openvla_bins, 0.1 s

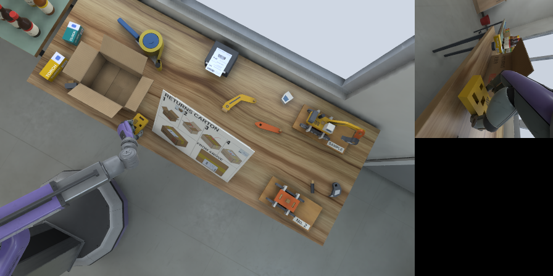R -325 -50 1377, 35 -35 87, -78 -62 6, 29, tips 16 12 122, 15 80 123, 7 31 71, -8 28 65, -17 31 57. Base. Camera 1416, 1 -10 -99

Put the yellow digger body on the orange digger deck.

118 135 116 127 128 127 37 128 128 128 128 128 128 128 128 128 128 129 128 128 128 128 128 128 128
